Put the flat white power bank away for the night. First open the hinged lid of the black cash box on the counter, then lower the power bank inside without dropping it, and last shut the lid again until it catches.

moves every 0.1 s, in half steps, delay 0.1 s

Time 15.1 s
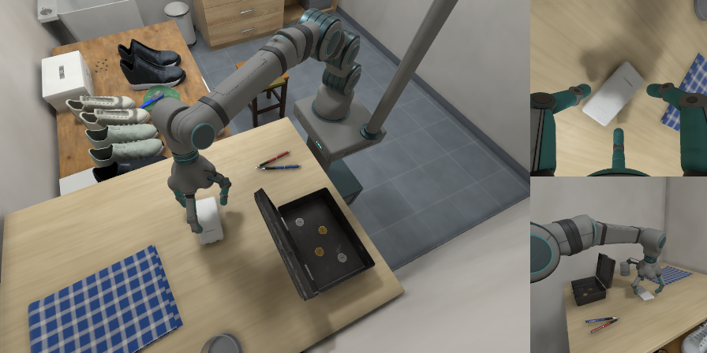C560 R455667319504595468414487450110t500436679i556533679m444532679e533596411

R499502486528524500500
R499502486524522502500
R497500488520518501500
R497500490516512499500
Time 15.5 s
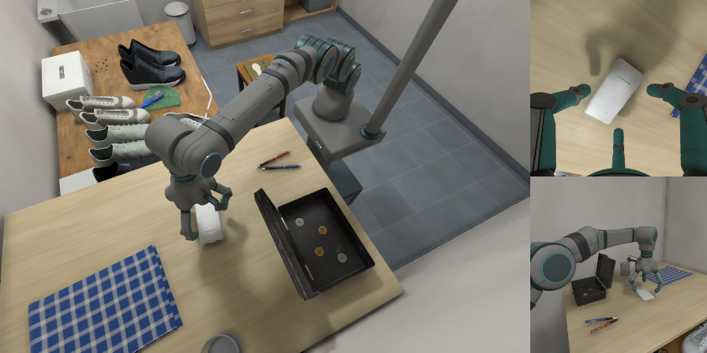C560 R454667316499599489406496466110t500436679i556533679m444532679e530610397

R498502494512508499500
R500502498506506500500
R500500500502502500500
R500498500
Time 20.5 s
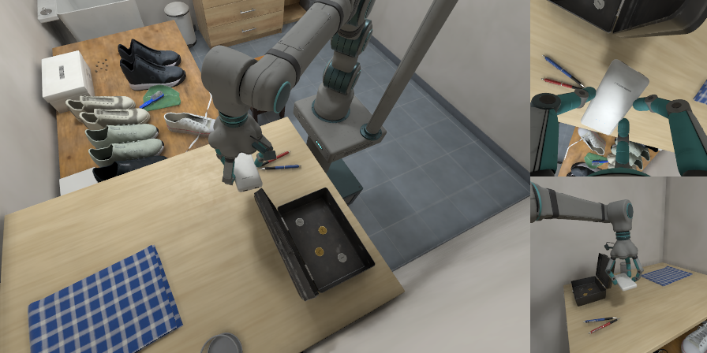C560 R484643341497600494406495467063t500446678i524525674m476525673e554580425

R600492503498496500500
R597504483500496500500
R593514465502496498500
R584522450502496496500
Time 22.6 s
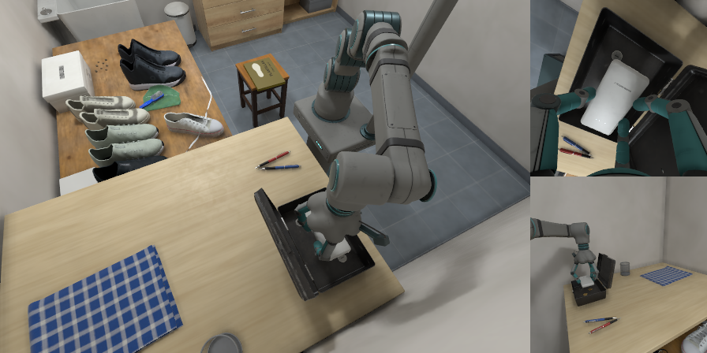C560 R537658300500600500409500459063t500446678i524525674m476525673e567590403

R496552500
R498554500500498500500
R500542500
R500528500
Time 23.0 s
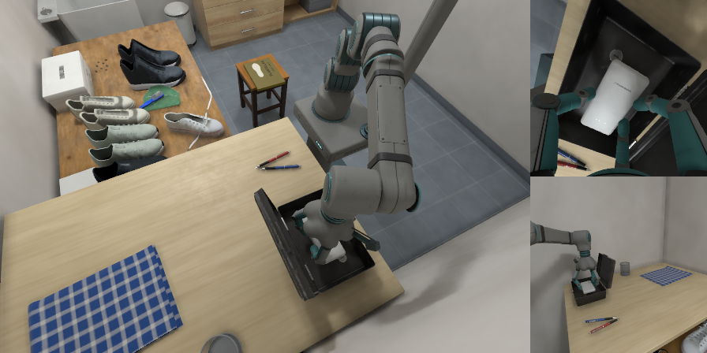C560 R536669300500600500409500459063t500446678i524525674m476525673e566591403

R498520500
R500516502t500532490i486484491m513484492
Rt500521495i497490498m502491498
R500500500t500503500i516501504m484501504
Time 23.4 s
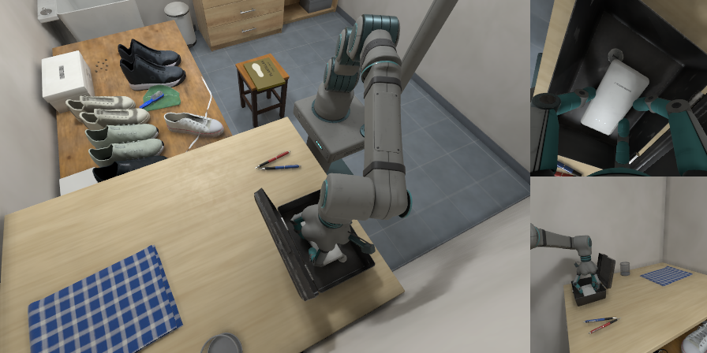C560 R536674300500600500409500459063t500446678i523526673m476526673e566592402

Rt500492500i529507505m472507505
Rt500491501i532508505m469508505
Rt500491500i529506502m472506502
Rt500496500i512501500m489501500
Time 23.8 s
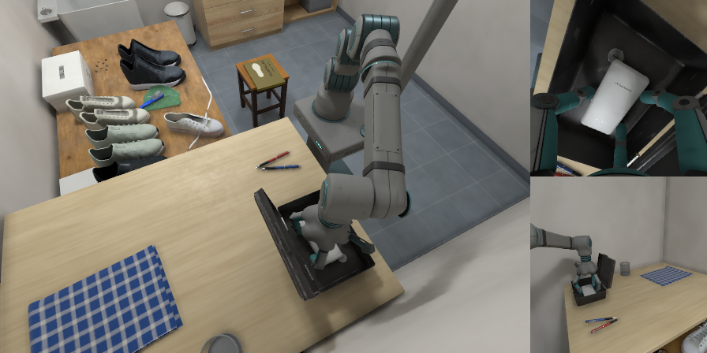C560 R536674300500600500409500459094t500440679i546531678m454531678e566592402

Rt500499500i502498500m499498500
Rt500501500i496498500
hold
Rt500501500
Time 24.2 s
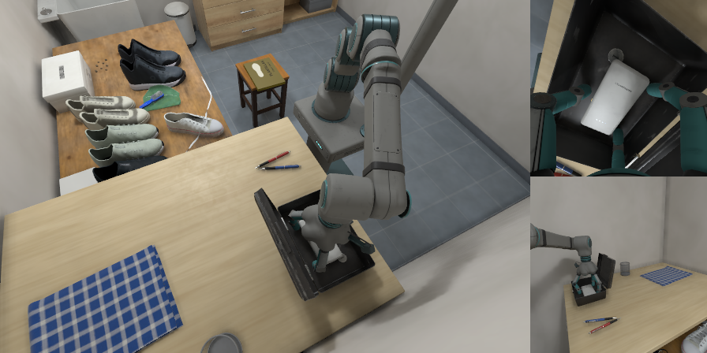C560 R536674300500600500409500459109t500437679i557532679m444532679e566592402

Rm501500500
Ri499500500
R500492500t500498500i502501500m499501500
R500470500
R498444500t500508500i493496500m507496500
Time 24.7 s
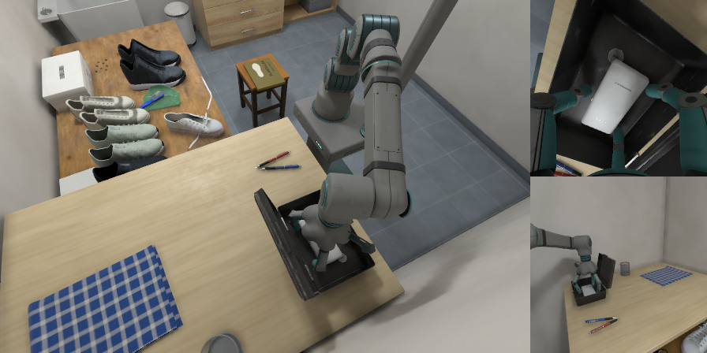C560 R536673300500600500409500459107t500437679i555532679m445532679e566592402

R492420499498500506500t500505499i493497499m506497499
R482408501495500512500t500501500i499500500m501500500
R474402500493500516500t500505500i496498500m504498500
R466404498493500520500t500504500i496498500m504498500
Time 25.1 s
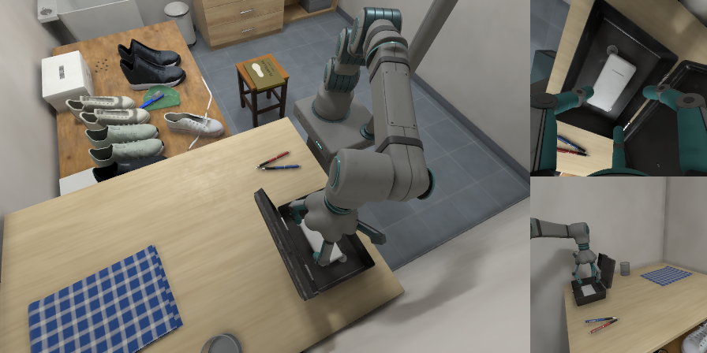C560 R533655300494600497409493459099t500440679i551530679m449530679e567589405

R464404497492500524500t500505500i496497500m504497500
R464408497490502523500t500504500i496498500m504498500
R460410497491502519500t500511498i487492497m513493497
R457416491493500516500t500501500i499500500m501500500
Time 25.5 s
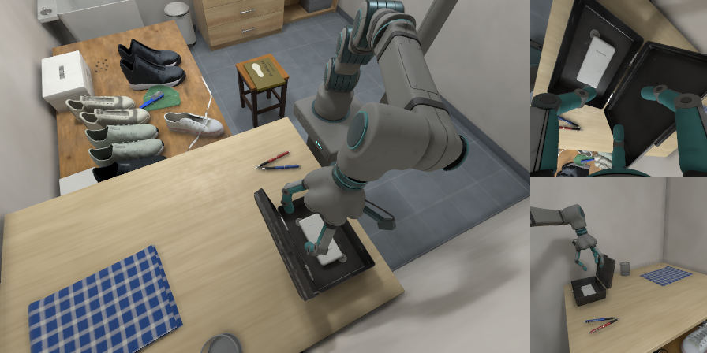C560 R524633299478597490411476460087t500447679i546527679m454527679e568586408

R451430482495500512500t500499500i501500500m499500500
R445448478496500506500
R440480474496500504500i502501501m498501501
R442508474496500504500
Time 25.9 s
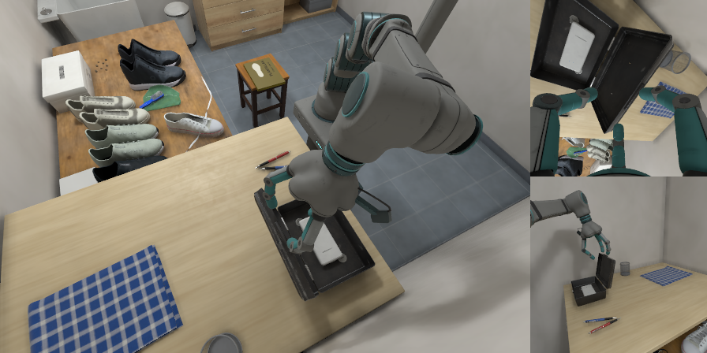C560 R513619295472595486413468461084t500448678i545526678m455526678e565590402

R453532479
R467544486
R486556493502500498500
R508550503504500498500
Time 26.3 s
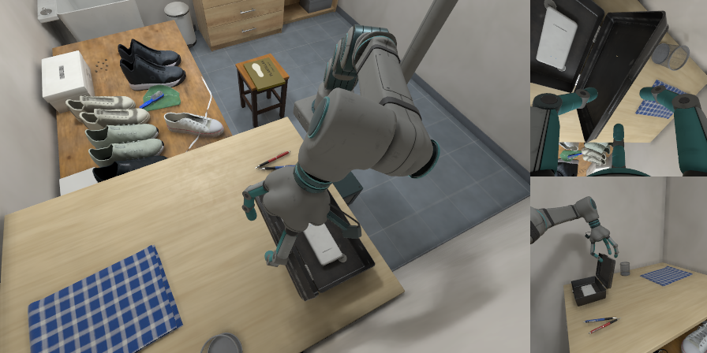C560 R504627291471594485414467462085t500448678i545526679m455526679e561595397

R531526512504500498500
R549500522
R556486526
R558484526
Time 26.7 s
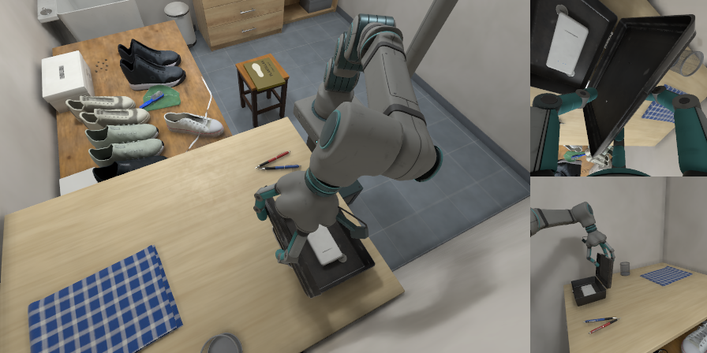C560 R513631295472595487413469461085t500448678i545527679m455527679e565589404

R558486526
R558486526
R562486529
R564494531500500502500
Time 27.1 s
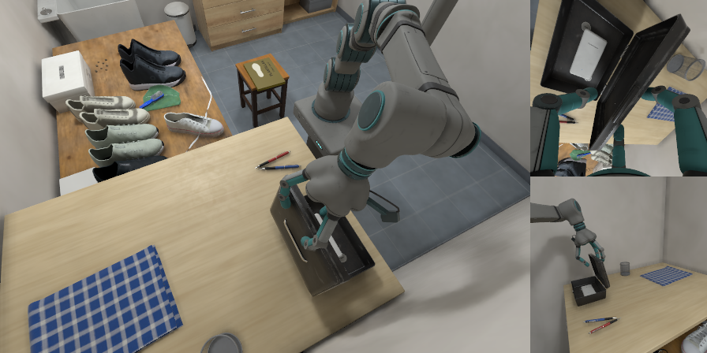C560 R524628300472595487413469461085t500448678i545527679m455527679e569584411

R564520531498500506500
R564550529495500512500e524468562
R562564529492500522500
R558566526488500527500
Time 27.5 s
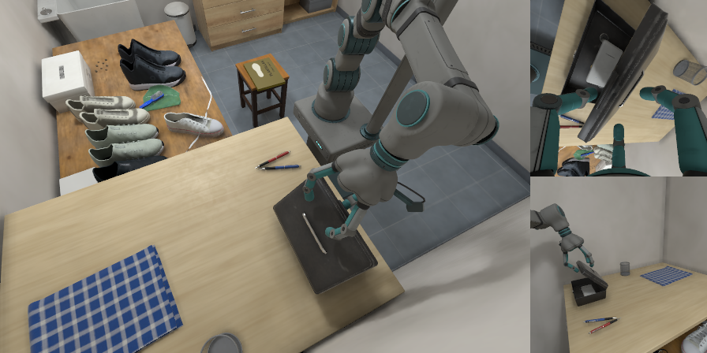C560 R539635307464592484416461462086t500446679i545526679m455526679e574578423

R549566522486500529500
R541564519488498527500t500502500
R531554516490498521500
R523544512491500515500t500503500
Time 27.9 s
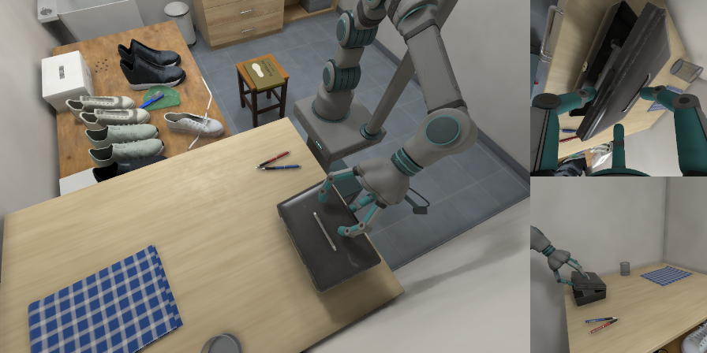C560 R549651311444579475428439467086t500446679i545526679m455526679e578576435

R518536507493500514500
R512528505495500510500t500503500
R508524505497500508500
R506524504498500506500
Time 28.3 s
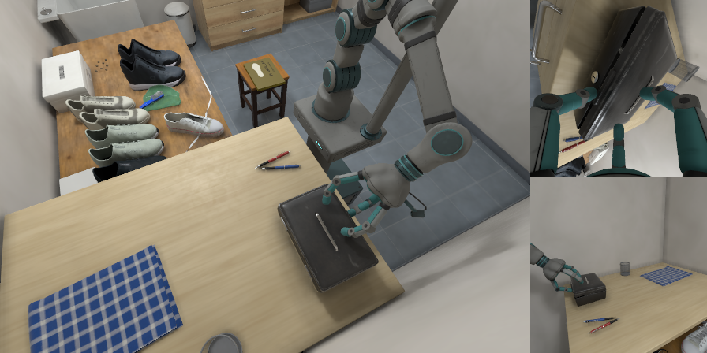C560 R551657312438573472433432470085t500447679i545526679m455526679e579576435

R502522502t500503499
R500518500t500500499
R500510500t500499500
hold
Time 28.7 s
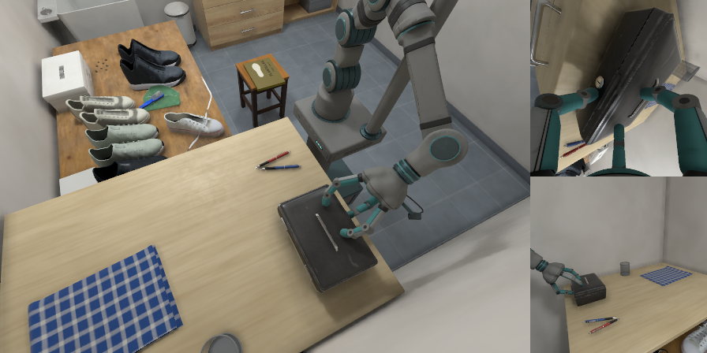C560 R552660313436571471435430471084t500449678i545527679m454528679e580577435

hold
R510492507502500496500t500491500i509503500m493502500
R523474514505500492500t500480500i521510499m480509499
R529448516507498484500t500481500
R527428520510500479500i511507500m488507500
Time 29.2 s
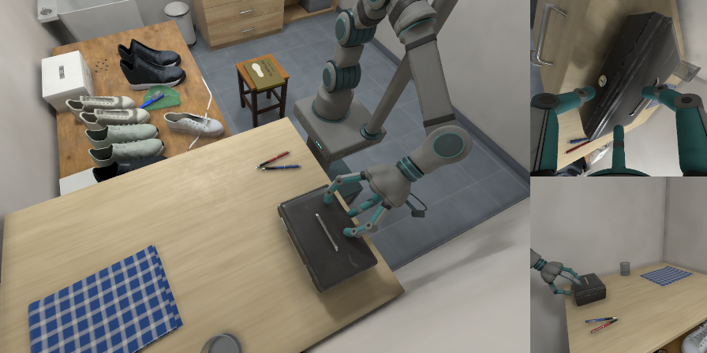C560 R555658314438573472433432470100t500440679i552530679m448530679e580576436

R519412521510500477500i503502500m497502500
R511406521512500477500i499500500
R507416517512502479500m501500500
R505434512509502485500
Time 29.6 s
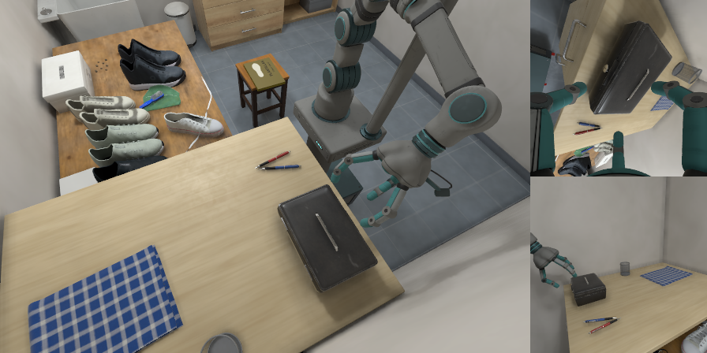C560 R559640319451584477423446465126t500428679i563537679m436536679e578574442

R503452508507500488500m501500500
R502468506505500492500
R500486504
hold
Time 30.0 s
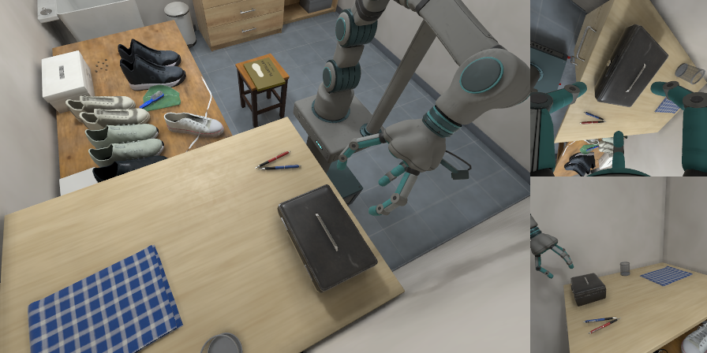C560 R561629321460590481419455463125t500428679i563536679m437536679e578573441

R500498500
hold
hold
hold
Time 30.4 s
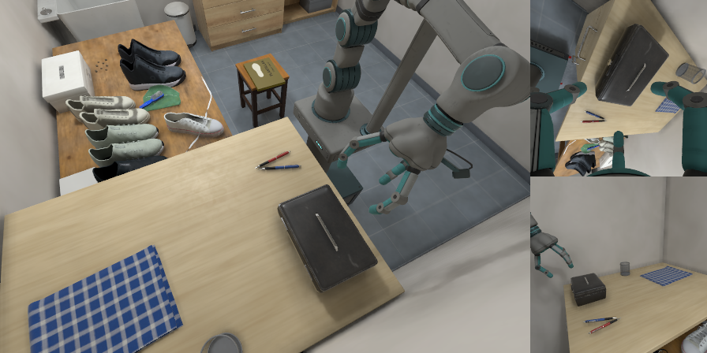C560 R561629321460590482418456463125t500428679i563536679m437536679e578573441

hold
hold
hold
hold
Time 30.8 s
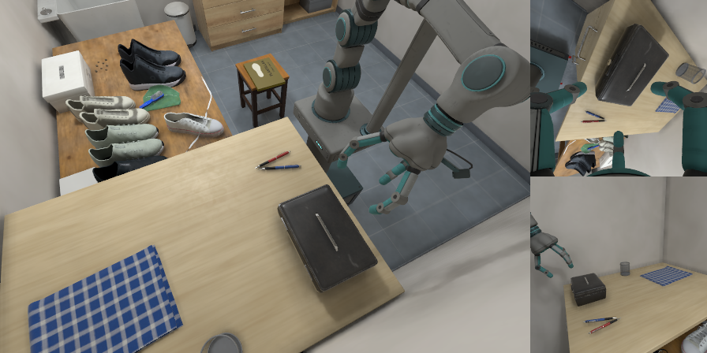C560 R561629321460590482418456463125t500428679i563536679m437536679e578573441

done
